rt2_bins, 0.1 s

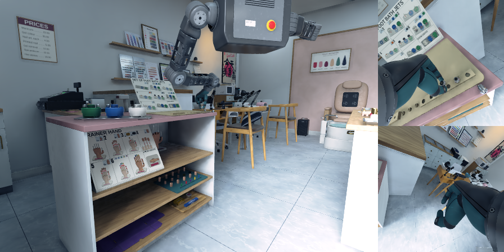R 544 -333 1260, 1 0 -100, 100 -1 1, 11, tips 17 29 107, 17 65 108, 7 44 74, -10 40 66. L 503 70 845, -1 1 -100, -82 -57 0, 7, tips 15 -30 125, 16 -59 125, 6 -44 67, -10 -41 60. Base. Camera -900 531 916, 96 -25 -15, -25 -97 0

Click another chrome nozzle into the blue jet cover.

0 128 128 128 128 128 128 226 128 128 128 128 128 128 128 128 128 128 128 128 123 140 135 128 130 126 255 128 128 128 128 128 128 128 128 128 128 128 128 128 128 128
